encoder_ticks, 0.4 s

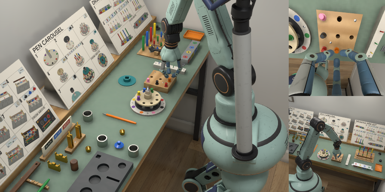R joints 44 20 126 13 28 69, 254 -273 71, 0 -1 -100, -57 -82 0, 19, tips 0 -18 146, 15 9 146, -15 8 147. Torso joints 248. Base. Camera -34 1311 1187, 20 -77 -61, -97 -25 0
2553,2273,3479,2196,2370,2838,19,0,-18,146,15,9,146,-15,8,147,248,0,0,2048

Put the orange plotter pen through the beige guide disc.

2548,2310,3484,2215,2329,2821,19,0,-17,146,15,9,146,-15,8,147,248,0,0,2048
